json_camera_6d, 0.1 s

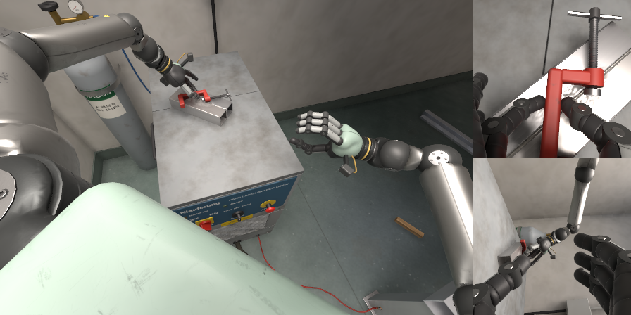R 164 -63 527, -96 -25 10, 5 -53 -85, 49, tips 0 -34 145, 23 33 147, 0 33 147, -23 32 147. L -166 -261 814, 51 33 80, 33 78 -53, 16, tips 0 18 144, 23 -78 145, 0 -15 147, -23 -86 142. Camera 594, 0 -56 -83
{"right": {"position": [0.164, -0.063, 0.527], "rotation": [-0.267, 0.812, -0.518, 0.047, -0.526, -0.849], "gripper": 0.049, "thumb": [0.000, -0.034, 0.145], "index": [0.023, 0.033, 0.147], "middle": [0.000, 0.033, 0.147], "ring": [-0.023, 0.032, 0.147]}, "left": {"position": [-0.166, -0.261, 0.814], "rotation": [0.797, -0.532, -0.285, 0.330, 0.780, -0.532], "gripper": 0.016, "thumb": [0.000, 0.018, 0.144], "index": [0.023, -0.078, 0.145], "middle": [0.000, -0.015, 0.147], "ring": [-0.023, -0.086, 0.142]}}

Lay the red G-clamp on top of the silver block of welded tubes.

{"right": {"position": [0.164, -0.063, 0.528], "rotation": [-0.267, 0.812, -0.518, 0.047, -0.526, -0.849], "gripper": 0.050, "thumb": [0.000, -0.035, 0.145], "index": [0.023, 0.033, 0.147], "middle": [0.000, 0.033, 0.147], "ring": [-0.023, 0.033, 0.147]}, "left": {"position": [-0.166, -0.263, 0.810], "rotation": [0.798, -0.534, -0.281, 0.332, 0.777, -0.535], "gripper": 0.017, "thumb": [0.000, 0.020, 0.143], "index": [0.023, -0.077, 0.145], "middle": [0.000, -0.016, 0.146], "ring": [-0.023, -0.085, 0.142]}}
